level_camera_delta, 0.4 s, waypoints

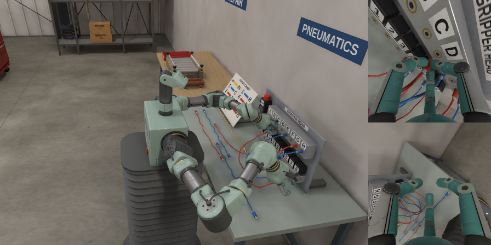R 442 784 816, 60 79 13, -77 61 -16, 32, tips 0 -24 146, 21 12 147, -20 12 147. L 553 856 1348, 79 58 19, 56 -82 14, 9, tips 0 10 143, 13 -5 144, -13 -5 144. Base. Camera 1112, 2 52 85, 100 -4 0

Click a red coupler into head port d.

R500500500500500499499t500500501i500500500m500499500 L513499502500501502491t500500499i482502491m518503491 B500500500
